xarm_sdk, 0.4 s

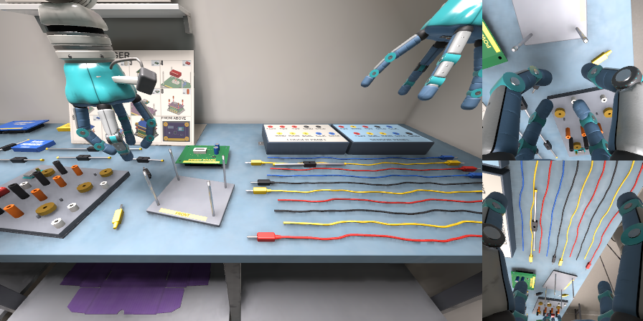R 467 -302 206, -4 18 -98, -83 54 13, 126, tips 0 -73 123, 72 0 123, 0 72 123, -72 0 123. L 416 201 126, 0 0 -100, -90 -43 0, 45, tips 0 34 124, 24 0 124, 0 -24 124, -25 0 124. Base. Head 0 34. Camera 165 0 264, 82 0 -57, 0 -100 0
right.set_servo_cartesian([467.0, -301.8, 206.2, 172.4, 7.6, -124.1])
right.set_gripper_position(850)
right.move_thumb(0.0, -72.6, 123.2)
right.move_index(72.4, 0.0, 123.3)
right.move_middle(0.0, 72.4, 123.3)
right.move_ring(-72.4, 0.0, 123.3)
left.set_servo_cartesian([416.4, 201.1, 126.1, 179.9, 0.1, -64.3])
left.set_gripper_position(304)
left.move_thumb(0.0, 34.1, 123.5)
left.move_index(23.7, 0.0, 123.7)
left.move_middle(0.0, -24.4, 123.6)
left.move_ring(-25.4, 0.0, 123.7)
base.move(0.0, 0.0, 0.0)
head.move(0.1, 34.4)

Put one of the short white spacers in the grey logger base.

right.set_servo_cartesian([467.1, -301.9, 206.2, 172.4, 7.6, -124.1])
right.move_index(72.3, 0.0, 123.3)
right.move_ring(-72.3, 0.0, 123.3)
left.set_servo_cartesian([421.2, 235.2, 126.2, 180.5, 0.3, -52.0])
left.set_gripper_position(104)
left.move_thumb(0.0, 18.6, 120.6)
left.move_index(5.6, 0.0, 117.7)
left.move_middle(0.0, -5.2, 117.6)
left.move_ring(-6.0, 0.0, 117.8)
